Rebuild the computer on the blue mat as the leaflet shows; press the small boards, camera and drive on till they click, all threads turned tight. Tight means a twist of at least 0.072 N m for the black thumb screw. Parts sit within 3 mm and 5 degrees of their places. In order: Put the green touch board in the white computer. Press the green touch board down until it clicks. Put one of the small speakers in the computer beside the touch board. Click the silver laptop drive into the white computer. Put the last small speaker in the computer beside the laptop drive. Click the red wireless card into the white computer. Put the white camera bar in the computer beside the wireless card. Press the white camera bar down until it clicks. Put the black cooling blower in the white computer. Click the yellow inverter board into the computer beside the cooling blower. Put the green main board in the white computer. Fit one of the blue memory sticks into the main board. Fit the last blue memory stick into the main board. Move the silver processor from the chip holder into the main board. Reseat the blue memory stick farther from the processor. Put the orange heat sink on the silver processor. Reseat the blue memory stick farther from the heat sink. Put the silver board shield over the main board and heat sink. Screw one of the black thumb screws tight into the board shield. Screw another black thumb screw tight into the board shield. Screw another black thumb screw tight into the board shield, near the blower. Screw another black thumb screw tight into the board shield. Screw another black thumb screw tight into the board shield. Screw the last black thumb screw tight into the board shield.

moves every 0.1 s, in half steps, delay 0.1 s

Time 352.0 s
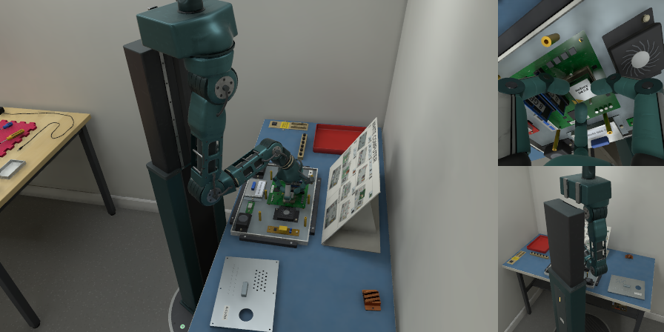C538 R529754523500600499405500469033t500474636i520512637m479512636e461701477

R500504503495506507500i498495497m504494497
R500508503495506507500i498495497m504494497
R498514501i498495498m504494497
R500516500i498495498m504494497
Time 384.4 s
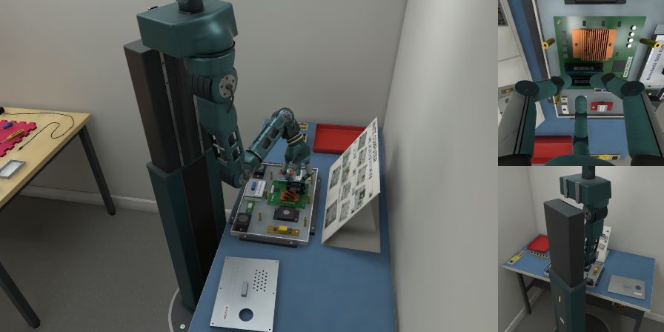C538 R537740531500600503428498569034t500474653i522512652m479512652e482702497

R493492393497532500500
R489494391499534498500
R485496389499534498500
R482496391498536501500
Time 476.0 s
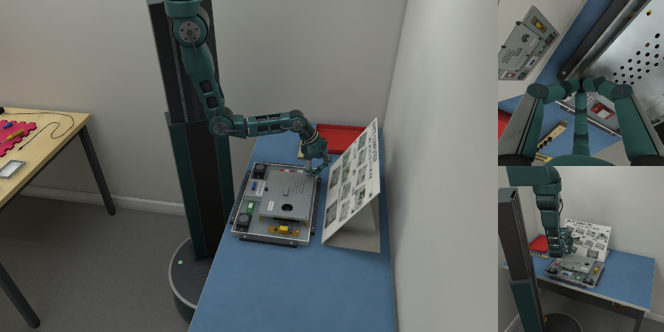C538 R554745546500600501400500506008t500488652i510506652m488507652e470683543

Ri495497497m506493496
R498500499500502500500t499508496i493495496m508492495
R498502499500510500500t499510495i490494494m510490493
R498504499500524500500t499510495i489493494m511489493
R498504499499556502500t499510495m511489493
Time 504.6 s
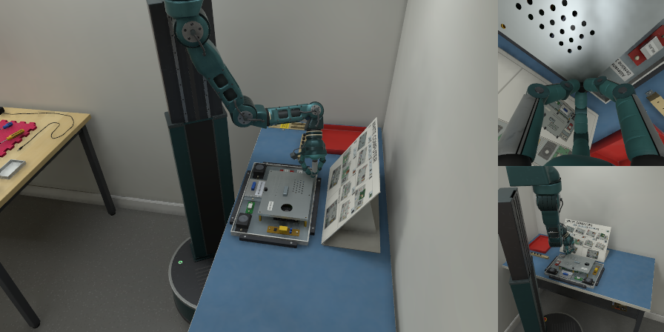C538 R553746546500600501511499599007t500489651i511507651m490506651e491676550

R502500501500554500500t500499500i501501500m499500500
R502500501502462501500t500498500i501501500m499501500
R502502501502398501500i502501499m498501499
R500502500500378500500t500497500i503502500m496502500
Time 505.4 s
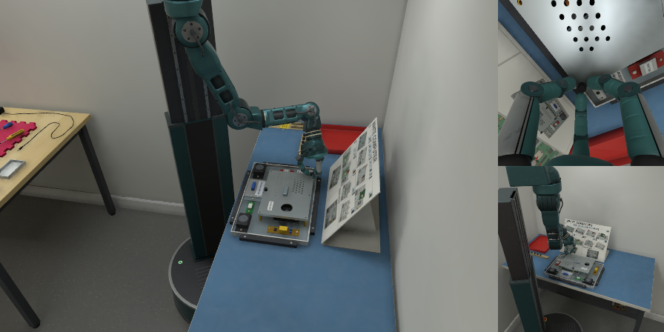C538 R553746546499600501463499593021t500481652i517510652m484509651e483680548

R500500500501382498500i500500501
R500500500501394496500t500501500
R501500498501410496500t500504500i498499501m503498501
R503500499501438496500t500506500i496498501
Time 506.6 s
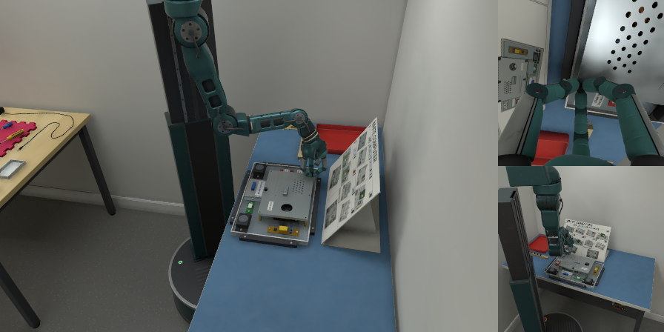C538 R553746546499600501418499557008t500488651i510506651m489506652e474682545

R503498499498624499500t500510495
R499500497499624502500i486492492m512493493
R500498500501622503500t500508496m511494493
R500500500501622503500t500504498i494496497m505497497
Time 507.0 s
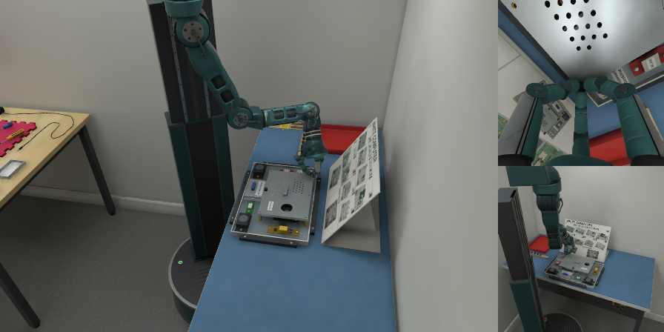C538 R554746546501600500490500599008t500489651i512507651m490506651e488678550

R500500500499620502500t500500499i501500500m499500500
R500498500499554502500t500499500
R500500500500460500500t500498500i502501500m499501500
R500500500503398499500t500498500m498501500
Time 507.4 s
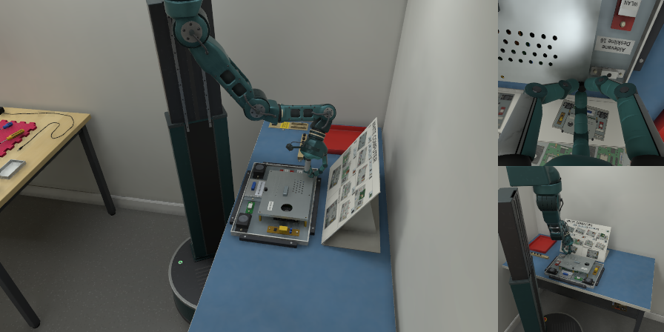C538 R554746546500600500557500582011t500487651i513508651m489506652e501671550

R498500499500378500500t500497500i502501500m497502500
R498500499500376500500i502501500
R500500500501376498500t500498500m497502500
R500500500501376498500t500497501m497502501
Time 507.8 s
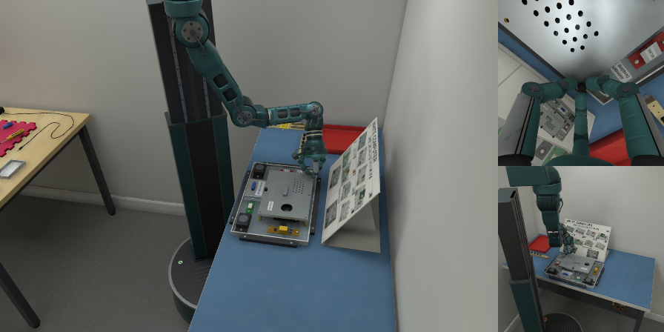C538 R553746546499600500483499599016t500484651i515509651m487508651e487678549

R500500500501378498500t500497501i502501501m497502501
R500500500501384498500t500497501
R500500500501394496500
R500500500501410496500t500503501i498499501m503498501
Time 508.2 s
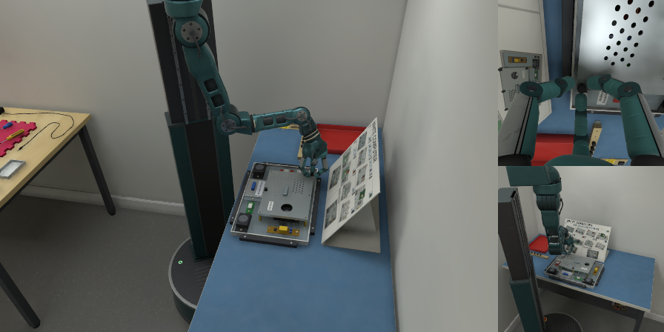C538 R553746546498600500415498552021t500481652i516509652m484509652e474682545

R500500500501438496500i497498500m504498500
R501500498501470498500t500505500m504497500
R500502500502496501500t500505500i496498500m504498500
R500502500502522501500t500502499i499499500m502499499
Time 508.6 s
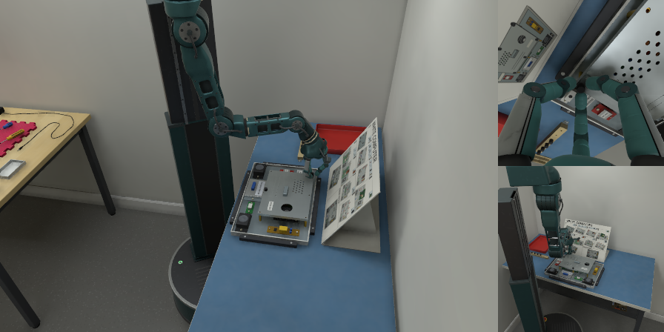C538 R553746546500600500400500508016t500484653i514508652m486508653e470683543

R500500500500556500500t500504497i495497497m507496496
R500500500500584500500t500507495i491495494m512493492
R502500501500602500500t500511494i487492492m516491490
R502500501500614500500
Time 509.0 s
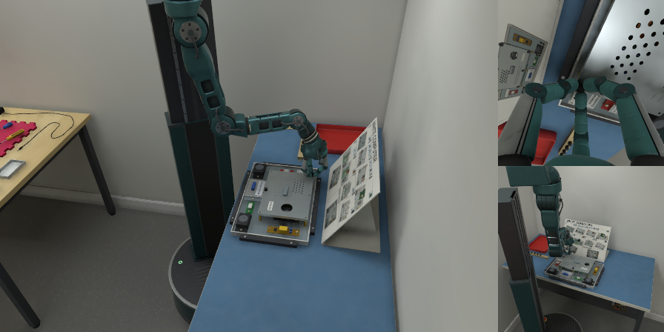C538 R553746546499600501409499541009t500487651i511506650m488507652e472683545

R503498499498620499500i489494494
R503498499497624501500
R499500497499624502500i487492492m511493493
R500500500499624502500t500508496
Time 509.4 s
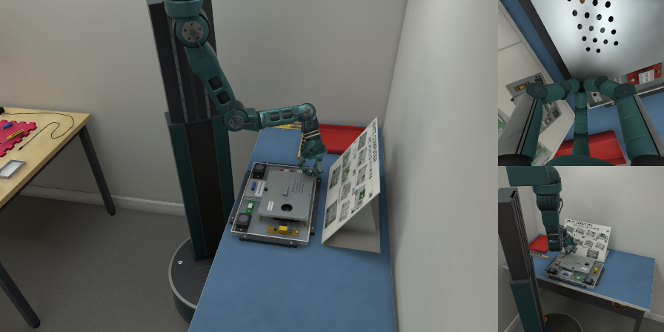C538 R554746546500600501468500595008t500489651i512507651m490506651e484679549

R500498500499624502500t500503498i494496497m505497497
R500498500501620503500t500499500i500500501m499500500
R501498498502588501500i501501500
R503500499500542500500t500498500i502501500m499501500
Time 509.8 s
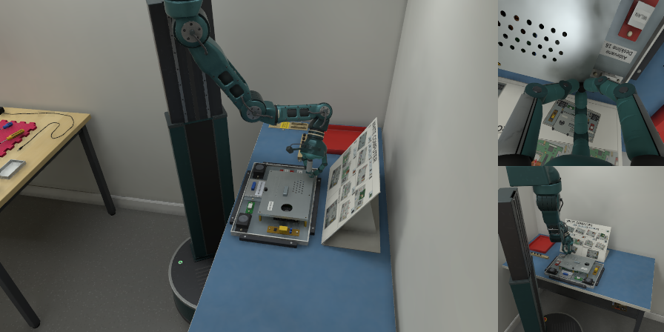C538 R553746546500600500551500586009t500488651i512507651m489506651e499672550

R502500501t500498500i502501499m498501500
R499500502502500501500t500497500i502501499m497502500
R499500502502498501500
R502500501502466501500t500498500i501501500m497502500
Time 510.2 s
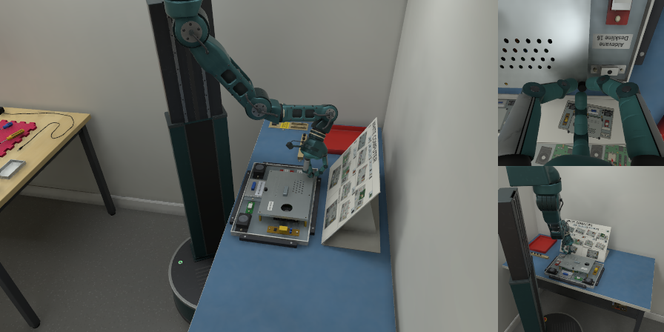C538 R553746546500600499567500575014t500485651i515508651m487507651e502670550

R502500501502420501500t500497501i501501501m497502501
R497502501500388500500t500497501i501501501
R497500501501378498500t500497501m498501501
R497500501501376498500
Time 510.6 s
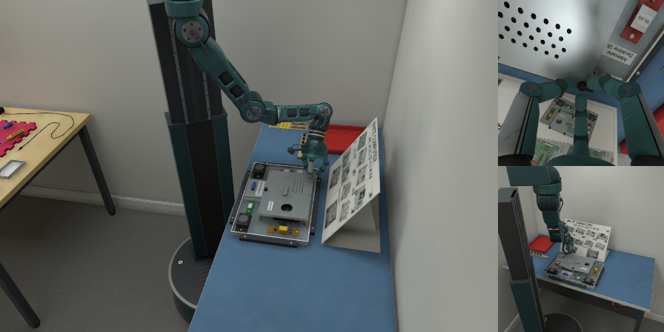C538 R554746546499600501526499596020t500482651i516509652m484509652e495674550

R498500499501376498500t500498501
R499502497499376497500
R501502498501378498500
R500500500501384498500i501501501
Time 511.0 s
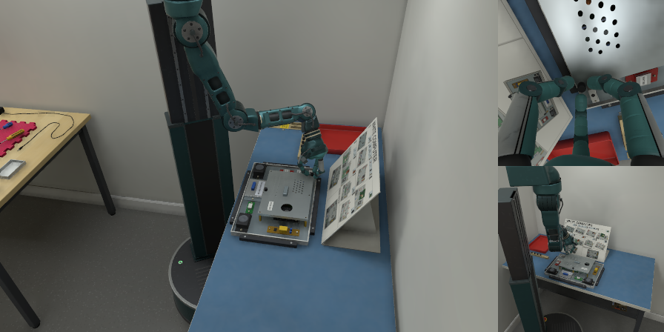C538 R553746546499600500443499582023t500480652i517510652m483510652e480681547

R500500500501394498500
R500500500501410496500t500504500i498499501m503498500
R501500498501438496500t500505500i496498500m504498500
R501502498501470498500t500505500
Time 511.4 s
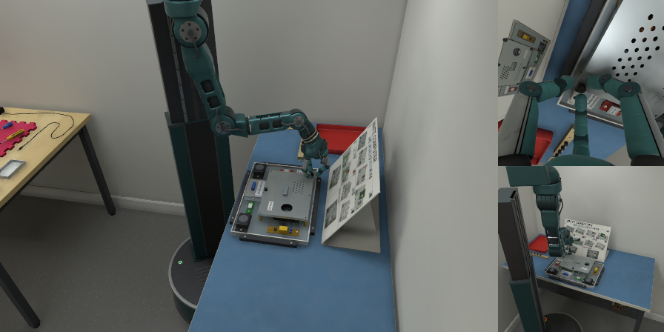C538 R554746546499600500402499521022t500480652i517510652m483510652e471683544

R500502500500498500500t500505500i496497500m504498500
R499502502502522501500t500502499i497498499m503498499
R497502501502556501500t500505497i493496496m508495496
R500502500500584500500t500508495i488493493m513493492
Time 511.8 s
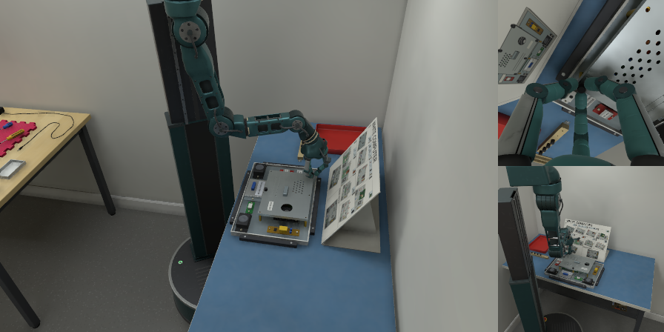C538 R554746546500600500401500514012t500487652i512507652m487507653e470683544

R502500501499602502500t500510495i487492492m515492491
R502498501500614500500t500510495
R503498499498622499500i489493493
R503498499497624501500t500509496i490494494m512493493
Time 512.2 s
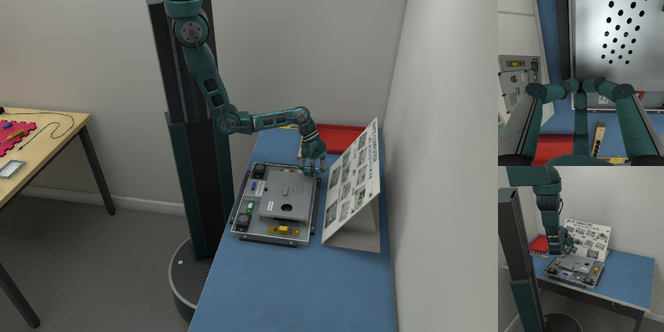C538 R553746546500600501431499573008t500488651i510506650m489506651e477682546

R503498499499624502500t500508496i489493493
R502498501500622500500t500507496
R504500501500622500500t500503498i494497497m506497497
R502498501501620503500t500499500i499500500m499500500
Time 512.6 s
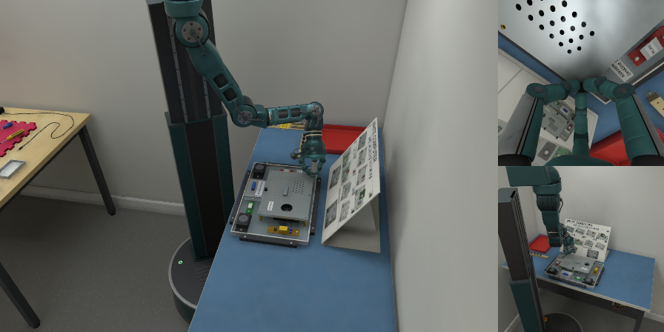C538 R553746546501600500511500599008t500489651i511506651m489506651e491676550

R503498499501556503500t500499500i501500500m499501500
R504500500501464503500t500498500i501500500m498501500
R502500501502398501500t500498500i501500499m498501500
R497500501500378500500t500497500i501501499m497502500
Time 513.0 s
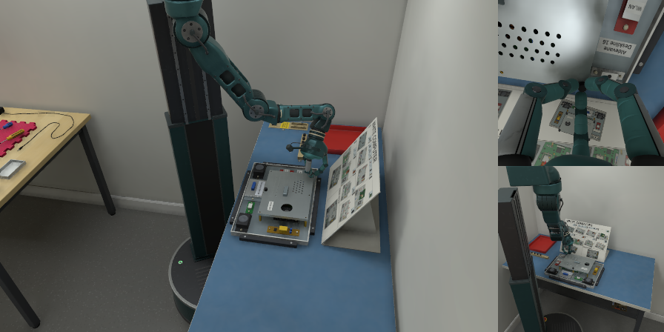C538 R554746546500600500545500589012t500487651i514508652m488507651e499673550

R496500500501376498500
R498502499501376498500
R500502500501378498500t500498501i501501501m498501501
R500502500501378498500t500497501i502501501m498501501
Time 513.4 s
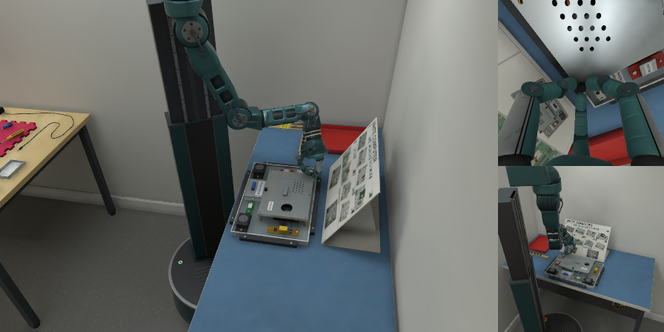C538 R553746546499600500462499592017t500484651i515508651m485509651e483680548

R500500500501384498500t500497501i502501501m498501501
R500500500501394498500i502501501
R500500500501410498500t500503501i498499501m503498500
R500500500501438498500
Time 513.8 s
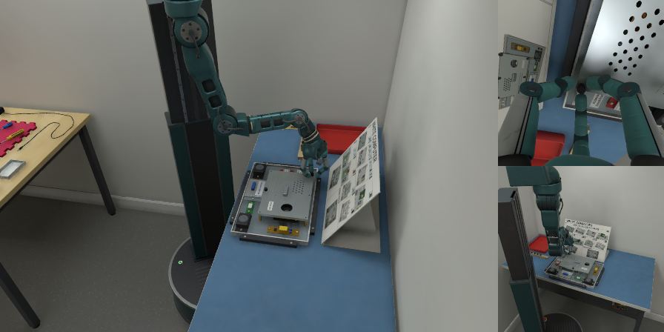C538 R553746546499600500407499536021t500481652i516509652m483510652e472683545

R501500498503470499500t500504500i497498500m504498500
R500500500503496499500t500504500i496498500m504498500
R500502500500522500500t500504498i496498498m504498498
R500502500500556500500t500507497i492495496m509495495
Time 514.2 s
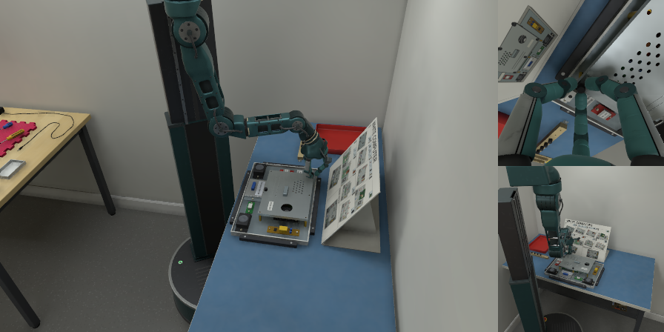C538 R554746546500600500400500509014t500485652i513508652m486508653e470683543

R500500500500584500500t500510495i488493493m513492492
R502500501500602500500t500510495i488493493m513492492
R502500501500614500500t500508495i491495494m512493493
R502498501500622500500t500509495i490494493m513492492
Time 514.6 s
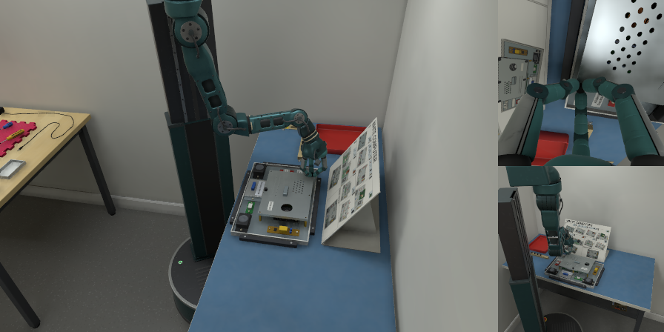C538 R553746546500600501418499557008t500488651i510506651m488507651e474682545

R502498501499624502500i488493493m514492492
R502498501499624502500
R504498501499622502500t500507496i489493493m513493492
R504498501499624502500t500503498i494497497m506497497
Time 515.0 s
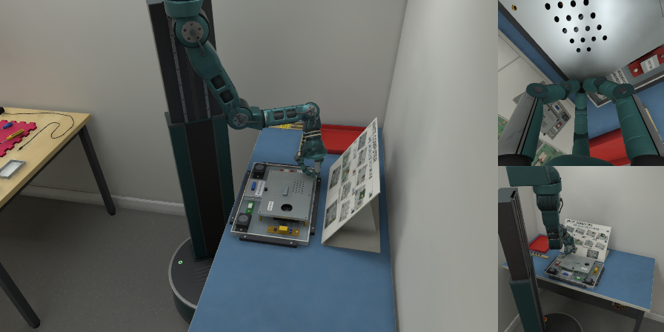C538 R553746546500600501489499599008t500489650i511506651m489507651e487678549

R504498501499622502500t500499500i500500499m499500500
R503498499499556502500t500499500
R502500501502462501500t500498500i500500499m498501500
R501500503502398501500t500498500i500500499m497502500
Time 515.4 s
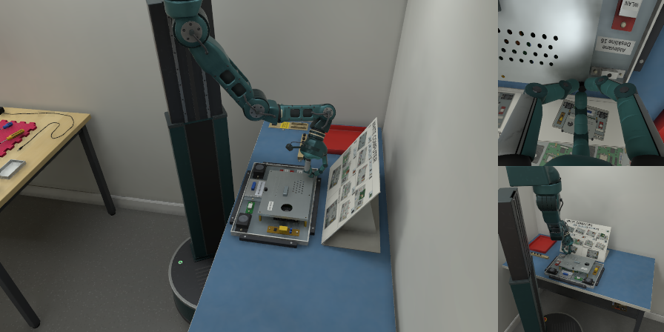C538 R553746546500600499557501582011t500488651i513508652m488507651e500671550

R497500501502378501500t500497500i501500499m497502500
R498500499500378500500
R498502499501378498500
R500502500501378498500t500498501i501501501m498501501
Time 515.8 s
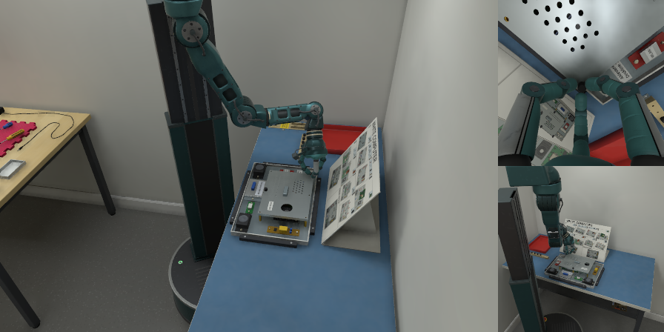C538 R554746546499600500483499598016t500484651i514508651m485508651e487678549

R498500499501378498500t500497501i502501501m498501501
R498500499501384498500t500497501i502501501m498501501
R497500501501394498500t500497501i502501501
R500500500503410499500t500503500i499499501m503499500
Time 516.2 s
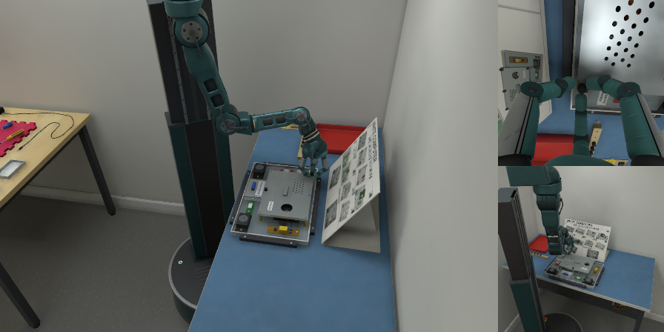C538 R554746546499600500414499552020t500482652i516509651m484509652e474682545

R502500501503438499500t500504500i497499501m504498500
R503500499501466498500
Rt500504500i496498500m504498500
Rt500501500i498499499m502499499
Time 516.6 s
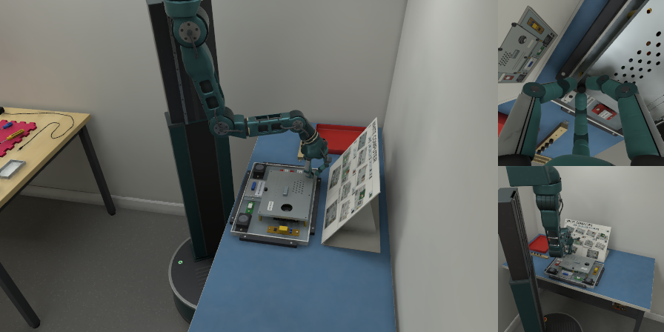C538 R554746546500600500400500508015t500485652i514508652m486508652e471683543

Rt500504498i493496496m508496496
Rt500508495i488493492m513493492
R498500499500502500500t500513492i482490488m519489487
R500500500500508500500t500513493i482490488m520489487
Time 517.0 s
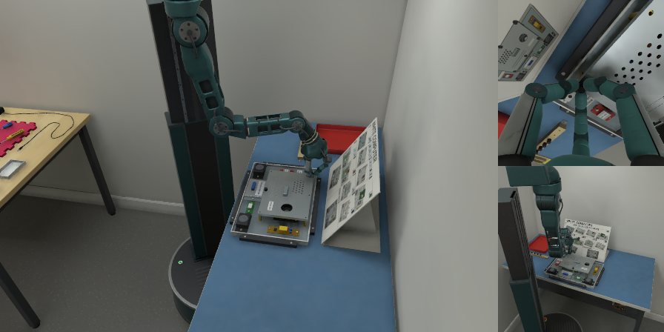C538 R554746546500600500400500507009t500488651i511506651m488507652e470683543

R500498500500524500500t500509495i485492491m517490490
R500498500500558500500m516491490
R500498500500586500500
R500498500500604500500
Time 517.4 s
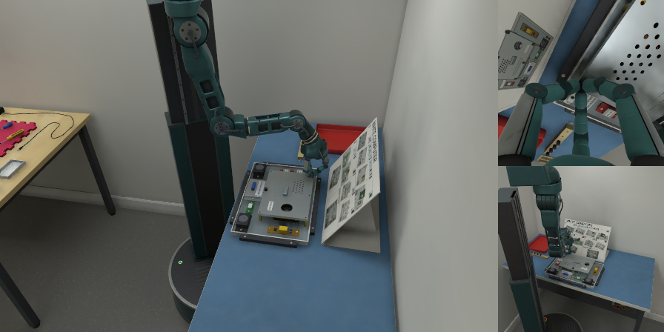C538 R553746546499600500403499526007t500489650i510506650m489507651e471683544

R500500500500618500500t500509496i487493492m514492491
R502500501500624500500t500504498i494497497m507496496
R504498501498624499500t500500499i501500500m501500500
R504498501497556501500t500499500i501501500m499500500
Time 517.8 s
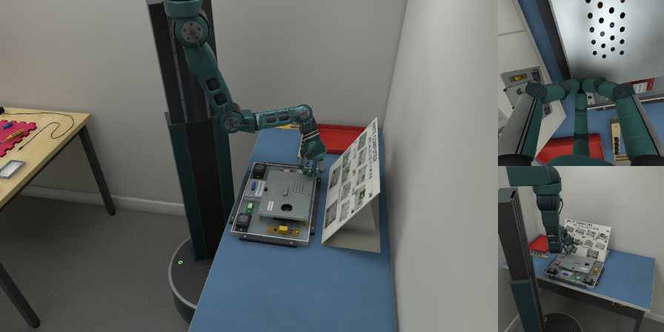C538 R553746546500600501450499587008t500488650i510506650m488507651e480681548

R504500501499462502500t500498500i501501500m499500500
R499502502501396503500t500497500i501500499m498501499
R497500501502376501500m498501500
R498498499501380498500m498501500
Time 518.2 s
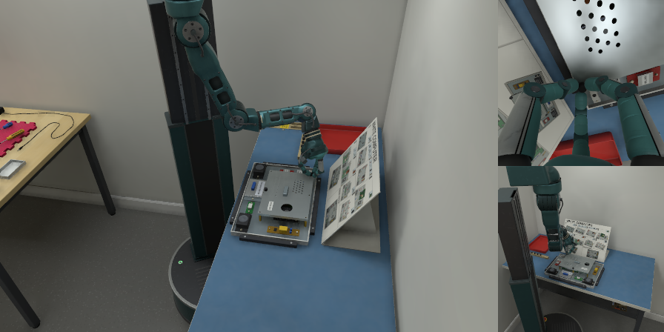C538 R554746546499600500445499583013t500486650i513508651m487507651e480681548

R501500498501392498500i501501500
R501500498501412498500t500499502i500500502m501500501
R503500499m502499501
R501500498501492498500t500500502i499499502m502499501
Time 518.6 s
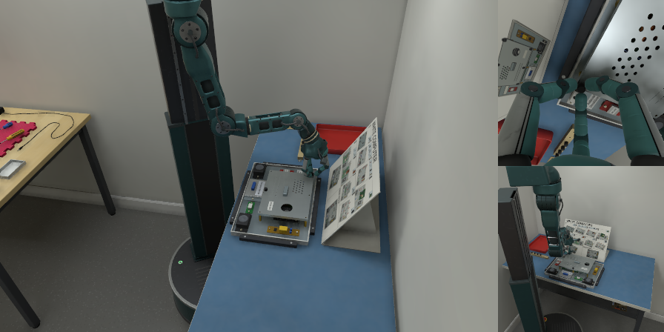C538 R553746546499600500402499522015t500485650i514508651m485508651e471683544

R500500500501510498500t500503501i497498501m503498501
R498500499500510500500t500500501i499500500m501500500
R498502499500506500500t500505497i493496495m508495495
R500502500t500511493i485491489m516491489
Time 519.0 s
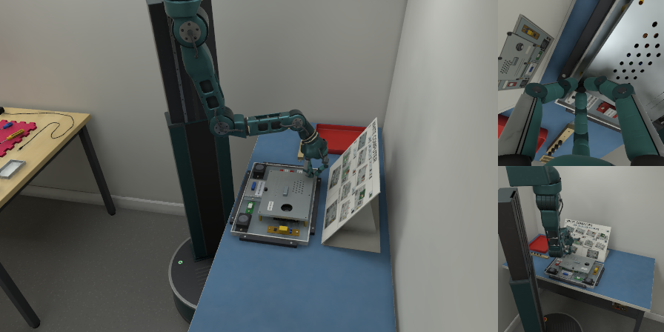C538 R554746546500600500402500521012t500486652i512507653m487508653e471683544

Rt500515491i480488486m521488485
Rt500512493
R500498500500504500500t500510495i483490489m519489488
R500498500500512500500t500512493i480489486m522488485
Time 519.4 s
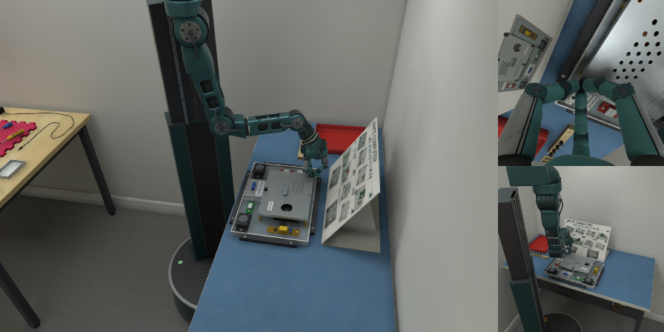C538 R553746546500600500402500522008t500489650i510506651m488507651e471683544

R500498500500520500500t500514492i478488484m524486483
R502498501500530500500i478487484
R503498499500538500500t500511494i482490488m519489487
R502498501500544500500t500509495i484491490m517491489
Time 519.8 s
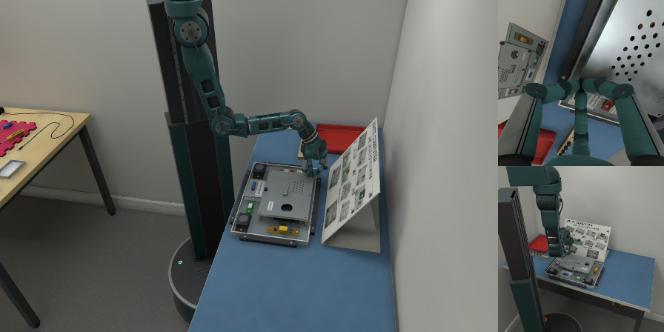C538 R553746546500600500406500535007t500489650i510506650m489506651e472683544

R502498501498548499500t500511494i482490488m519489487
R503498499498550499500t500513492i479488485m522488485
R503498499500544500500t500515492i478488484m523487484
R503498499500528500500
